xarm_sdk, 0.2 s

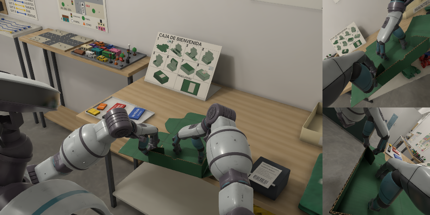R 809 -32 23, 2 2 -100, -4 100 2, 84, tips 20 3 153, 30 107 155, 7 109 155. L 704 87 49, 9 -3 -100, -99 -6 -9, 0, tips 16 -51 148, 29 -68 151, 6 -75 152. Base. Camera -97 -578 898, 68 51 -52, 60 -80 -1
right.set_servo_cartesian([809.1, -31.7, 22.6, 179.1, 1.1, -177.7])
right.set_gripper_position(603)
right.move_thumb(19.6, 3.3, 152.8)
right.move_index(29.8, 106.9, 155.2)
right.move_middle(6.9, 109.4, 154.9)
left.set_servo_cartesian([703.7, 87.0, 48.9, -174.8, -2.0, -86.9])
left.set_gripper_position(0)
left.move_thumb(15.8, -51.3, 148.1)
left.move_index(29.2, -68.2, 150.7)
left.move_middle(6.0, -75.2, 151.7)
base.move(0.0, 0.0, 0.0)

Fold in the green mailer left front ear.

right.set_servo_cartesian([809.1, -29.9, 7.2, 180.4, 0.9, -178.2])
right.set_gripper_position(620)
right.move_thumb(23.6, 7.3, 153.8)
right.move_index(29.1, 114.1, 155.1)
right.move_middle(6.1, 113.5, 155.9)
left.set_servo_cartesian([696.7, 76.0, 43.0, -172.2, -0.4, -87.0])
left.move_thumb(23.5, -61.5, 145.5)
left.move_index(29.2, -63.2, 149.6)
left.move_middle(6.0, -72.1, 151.8)
base.move(0.0, -0.1, 0.0)
